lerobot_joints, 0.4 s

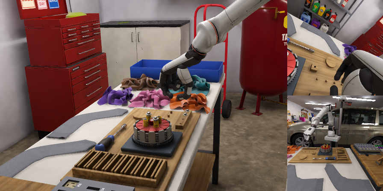R joints 6 10 115 2 19 -16, 653 -36 117, 1 -3 -100, 100 -2 1, 6, tips 24 47 155, 25 87 157, 9 62 105, -14 57 94, -30 55 85. Torso joints 453. Base. Camera 11 933 506, 61 -74 -30, -78 -63 -4
{"j1.pos": 6.1, "j2.pos": 10.2, "j3.pos": 115.5, "j4.pos": 1.5, "j5.pos": 19.2, "j6.pos": -15.7, "grip.pos": 5, "thumb_x.pos": 24.2, "thumb_y.pos": 46.9, "thumb_z.pos": 154.9, "index_x.pos": 24.9, "index_y.pos": 86.8, "index_z.pos": 157.0, "middle_x.pos": 9.0, "middle_y.pos": 62.0, "middle_z.pos": 105.3, "ring_x.pos": -13.7, "ring_y.pos": 56.9, "ring_z.pos": 93.6, "little_x.pos": -30.4, "little_y.pos": 55.4, "little_z.pos": 84.6, "t1.pos": 453.2, "forward.pos": 0.0, "left.pos": 0.0, "turn_left.pos": 0.0}

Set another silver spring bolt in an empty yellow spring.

{"j1.pos": 11.8, "j2.pos": 12.3, "j3.pos": 113.1, "j4.pos": 29.4, "j5.pos": 25.9, "j6.pos": -58.9, "grip.pos": 5, "thumb_x.pos": 24.4, "thumb_y.pos": 47.5, "thumb_z.pos": 154.1, "index_x.pos": 24.7, "index_y.pos": 86.7, "index_z.pos": 156.6, "middle_x.pos": 8.8, "middle_y.pos": 62.2, "middle_z.pos": 105.7, "ring_x.pos": -13.9, "ring_y.pos": 57.6, "ring_z.pos": 93.4, "little_x.pos": -29.6, "little_y.pos": 55.6, "little_z.pos": 84.0, "t1.pos": 453.2, "forward.pos": 0.0, "left.pos": -0.1, "turn_left.pos": 0.0}
